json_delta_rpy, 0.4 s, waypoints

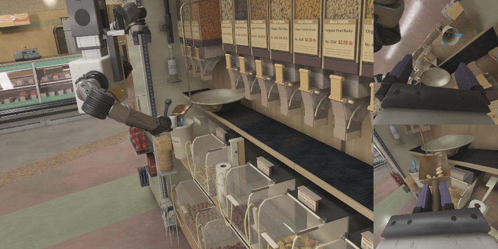R 427 -163 494, 25 96 -12, 97 -25 0, 21. L 149 380 831, 0 0 -100, 49 87 0, 94. Base. Camera 801 -1729 995, -19 93 -32, 98 16 -10

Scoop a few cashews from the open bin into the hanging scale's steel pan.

{"right": {"position": {"x": 22.1, "y": 23.3, "z": 63.0}, "rotation": {"roll": -1.5, "pitch": 0.5, "yaw": -5.5}, "grip": 0.00}, "left": {"position": {"x": 0.0, "y": 0.0, "z": -0.1}}, "base": {"forward": -0.1, "left": 0.1, "turn_left": 0.0}}
